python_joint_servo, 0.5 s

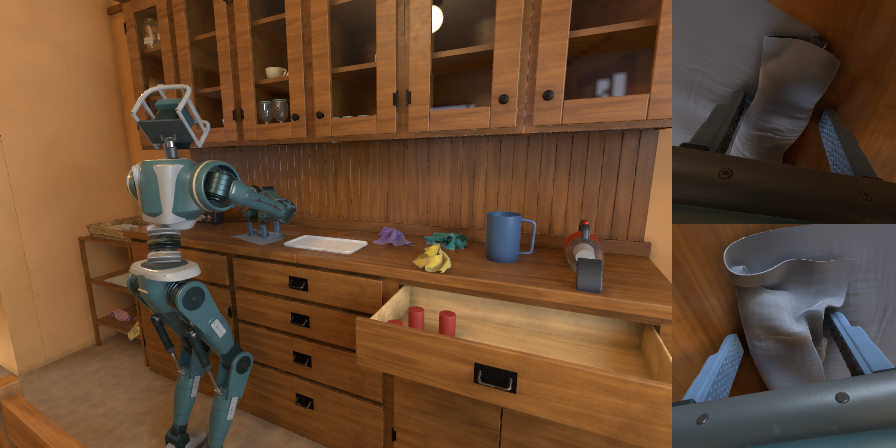R joints 64 10 -67 79 -119 101 149, 493 -17 200, 0 0 -100, -100 -3 0, 80. L joints 80 25 -90 85 81 -84 -29, 503 95 200, 1 0 -100, 100 2 1, 69. Torso joints 438. Base. Camera -770 -1289 599, 80 56 -20, 57 -82 -3
right.servo_j([1.119, 0.177, -1.168, 1.373, -2.081, 1.768, 2.595])
right.gripper.move(0.080)
left.servo_j([1.400, 0.442, -1.577, 1.478, 1.419, -1.474, -0.509])
left.gripper.move(0.069)
torso.move(0.438)
base.move(0.000, 0.000, 0.000)

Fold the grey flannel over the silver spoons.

right.servo_j([1.132, 0.162, -1.168, 1.325, -2.081, 1.757, 2.575])
right.gripper.move(0.073)
left.servo_j([1.400, 0.431, -1.575, 1.449, 1.421, -1.474, -0.528])
left.gripper.move(0.061)
